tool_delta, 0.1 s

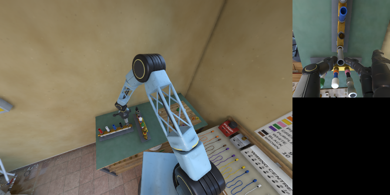R -208 895 524, -1 100 4, -32 -5 94, 15, tips 0 -22 175, 30 103 174, 0 16 177, -30 100 175. Base. Head 3 47. Camera 1103, 0 73 68, 100 0 0

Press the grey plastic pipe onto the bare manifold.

R499500505500500500485t500518493i500505496m500472486r500500500 B500500500
